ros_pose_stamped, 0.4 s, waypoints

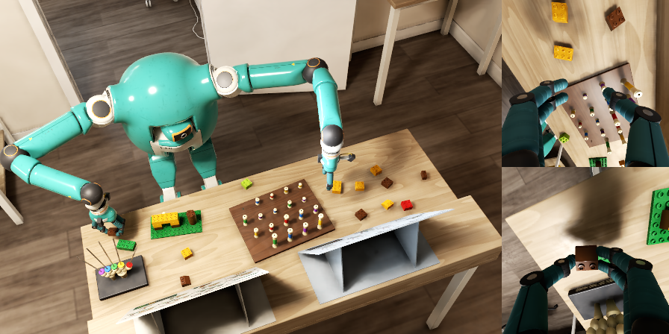R 410 -301 826, 1 0 -100, 26 97 0, 25, tips 0 -20 144, 12 23 146, -12 22 146. L 481 492 909, 0 0 -100, 95 -30 0, 52, tips 0 35 146, 12 -34 147, -12 -34 146. Base. Camera 1446 40 2362, -60 11 -79, 26 96 -6
right_pose: {position: {x: 0.4099, y: -0.3013, z: 0.8258}, orientation: {x: 0.130, y: 0.992, z: -0.001, w: 0.003}}
right_gripper: {position: 0.0251}
right_thumb: {thumb_x: 0.0000, thumb_y: -0.0195, thumb_z: 0.1442}
right_index: {index_x: 0.0115, index_y: 0.0228, index_z: 0.1460}
right_middle: {middle_x: -0.0115, middle_y: 0.0225, middle_z: 0.1461}
left_pose: {position: {x: 0.4814, y: 0.4924, z: 0.9089}, orientation: {x: -0.806, y: -0.592, z: -0.002, w: 0.001}}
left_gripper: {position: 0.0517}
left_thumb: {thumb_x: 0.0000, thumb_y: 0.0351, thumb_z: 0.1457}
left_index: {index_x: 0.0115, index_y: -0.0337, index_z: 0.1467}
left_middle: {middle_x: -0.0115, middle_y: -0.0338, middle_z: 0.1465}
base: {forward: 0.0000, left: 0.0000, turn_left: 0.000}

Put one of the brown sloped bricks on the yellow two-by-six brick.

right_pose: {position: {x: 0.4098, y: -0.2585, z: 0.8451}, orientation: {x: -0.118, y: 0.993, z: 0.001, w: 0.001}}
right_gripper: {position: 0.0106}
right_thumb: {thumb_x: 0.0000, thumb_y: 0.0075, thumb_z: 0.1311}
right_index: {index_x: 0.0115, index_y: -0.0023, index_z: 0.1364}
right_middle: {middle_x: -0.0115, middle_y: -0.0031, middle_z: 0.1358}
left_pose: {position: {x: 0.4814, y: 0.4924, z: 0.9089}, orientation: {x: -0.806, y: -0.591, z: -0.002, w: 0.001}}
left_gripper: {position: 0.0524}
left_thumb: {thumb_x: 0.0000, thumb_y: 0.0354, thumb_z: 0.1457}
left_index: {index_x: 0.0115, index_y: -0.0343, index_z: 0.1465}
left_middle: {middle_x: -0.0115, middle_y: -0.0340, middle_z: 0.1464}
base: {forward: -0.0001, left: -0.0001, turn_left: 0.000}
